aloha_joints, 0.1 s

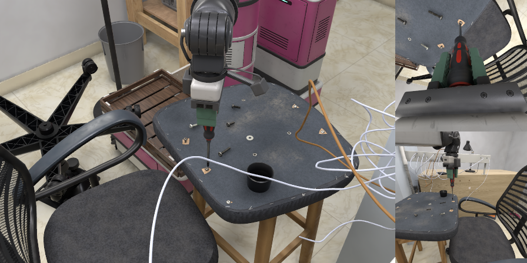R joints -41 97 155 155 0 -97 -87, 573 560 837, 0 0 -100, 79 62 0, 30. Camera 1015 1031 1399, -48 -55 -69, -75 67 -1
[-0.724, 1.691, 0.155, 0.155, -0.002, -1.691, -1.515, 0.32]

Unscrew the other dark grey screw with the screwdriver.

[-0.722, 1.691, 0.155, 0.155, -0.002, -1.693, -0.984, 0.00]
